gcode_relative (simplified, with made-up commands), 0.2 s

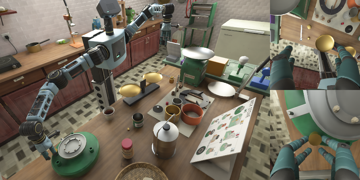R 55 -762 80, 0 0 -100, 92 -39 0, 29, tips 18 -22 131, 19 23 132, -19 17 131, -19 -17 131. L 435 183 418, 0 0 -100, 0 -100 0, 112, tips 19 66 131, 19 -66 131, -19 -66 131, -19 66 131. Base. Camera 677 -944 815, -34 72 -61, 92 39 -5

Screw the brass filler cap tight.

T1 G91 G1 X-0.5 Y0.2 Z0.2 A0.1 B0.0 C-2.1 S11.5
T1 M100 (thumb) 0.4 15.2 -7.6
T1 M100 (index) 0.0 -26.2 -12.6
T1 M100 (middle) 0.0 -25.0 -13.4
T1 M100 (ring) 0.0 25.2 -13.8
